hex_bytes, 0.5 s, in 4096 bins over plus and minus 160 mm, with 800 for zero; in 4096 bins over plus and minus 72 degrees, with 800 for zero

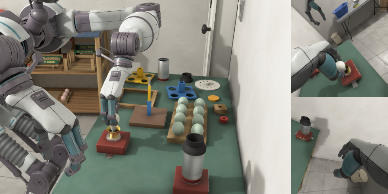R -183 427 553, 0 100 0, 86 0 -50, 56, tips 21 20 153, 30 96 155, 6 96 155. L -108 538 927, 1 100 0, 20 0 98, 36, tips 22 -28 153, 31 -85 155, 6 -83 154. Camera 660, 0 45 89, 100 -1 0

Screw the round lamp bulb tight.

7FF8008008008008008858008008008008008008008008008067FB80F7FA7FECECD18800800800800800800800800800
